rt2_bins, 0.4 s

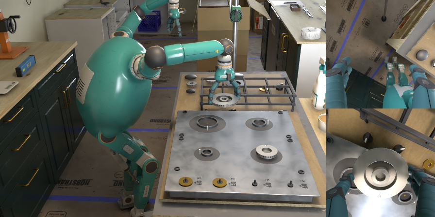R 302 -558 139, 0 0 -100, 100 -9 0, 114, tips 0 -66 146, 12 65 147, -12 66 147. L 446 242 231, 0 1 -100, 0 -100 -1, 126, tips 0 75 145, 12 -74 147, -12 -74 147. Base. Camera -525 -1841 868, 34 82 -45, 91 -41 -5

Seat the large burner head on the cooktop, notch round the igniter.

0 128 128 128 128 128 128 54 128 128 128 128 128 128 128 128 128 128 128 128 128 128 128 0 128 128 128 128 128 128 128 128 128 126 128 98
